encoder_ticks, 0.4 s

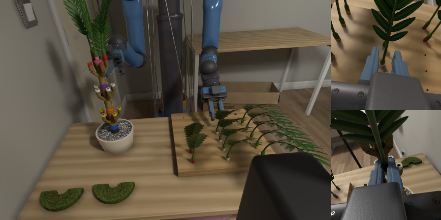R joints 14 -3 131 6 -49 -3, 580 -325 1000, 97 -16 -20, -17 -98 -3, 10. L joints -18 9 96 -15 -52 17, 651 82 805, 82 -5 -58, -6 -100 -1, 26. Torso joints 578. Base. Camera 1266 -165 1264, -84 6 -55, 11 99 -6
2210,2017,3533,2116,1487,2010,10,1847,2147,3139,1876,1461,2247,26,578,0,0,2048

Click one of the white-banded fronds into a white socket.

2205,2060,3525,2094,1355,2012,0,1854,2174,3080,1876,1494,2250,26,578,0,0,2048
